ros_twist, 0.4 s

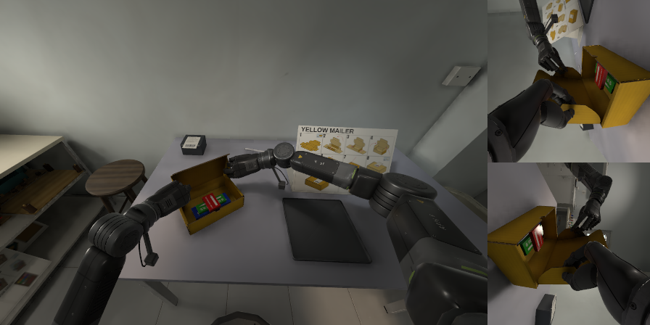R 583 -95 150, 69 46 -57, -44 88 17, 0, tips 16 40 123, 23 52 125, 5 52 125, -10 43 56, -22 42 51. L 515 90 152, 84 5 -54, -17 97 -17, 0, tips 15 -43 122, 25 -55 126, 4 -53 124, -10 -43 56, -22 -41 51. Base. Head -15 36. Camera 120 -23 592, 73 -20 -65, -25 -97 2

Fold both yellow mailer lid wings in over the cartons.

right_twist: {linear: {x: -0.049, y: -0.001, z: -0.008}, angular: {x: 0.01, y: -0.05, z: -0.29}}
right_gripper: {position: 0.000}
right_thumb: {thumb_x: -0.002, thumb_y: -0.001, thumb_z: 0.002}
right_index: {index_x: 0.000, index_y: 0.000, index_z: 0.000}
right_middle: {middle_x: 0.000, middle_y: 0.000, middle_z: 0.000}
right_ring: {ring_x: 0.000, ring_y: 0.000, ring_z: 0.000}
right_little: {little_x: 0.000, little_y: 0.000, little_z: 0.000}
left_twist: {linear: {x: 0.004, y: 0.015, z: -0.008}, angular: {x: 0.01, y: -0.03, z: -0.30}}
left_gripper: {position: 0.000}
left_thumb: {thumb_x: -0.002, thumb_y: 0.001, thumb_z: 0.003}
left_index: {index_x: 0.000, index_y: 0.005, index_z: -0.002}
left_middle: {middle_x: -0.001, middle_y: -0.002, middle_z: 0.003}
left_ring: {ring_x: 0.000, ring_y: 0.000, ring_z: 0.000}
left_little: {little_x: 0.000, little_y: 0.000, little_z: 0.000}
cmd_vel: {linear: {x: 0.000, y: 0.000}, angular: {z: 0.000}}
head: {pan: 0.00, tilt: 0.00}
